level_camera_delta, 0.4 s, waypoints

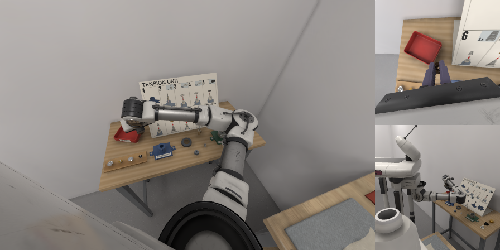R -236 439 417, -29 84 47, 85 0 52, 12. Base. Head 21 45. Camera 555, 0 71 70, 100 0 0

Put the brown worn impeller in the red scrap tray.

R418515533500490500488 B500500500 E499499
